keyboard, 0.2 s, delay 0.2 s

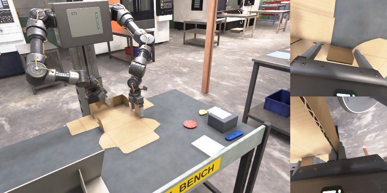R -290 635 1177, 40 88 25, -54 1 84, 3. L -87 648 1077, 0 100 0, 54 0 -84, 103. Base. Camera 680, -2 45 89, 100 5 0

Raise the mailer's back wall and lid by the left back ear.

R> x3 L> a3 r10 w6
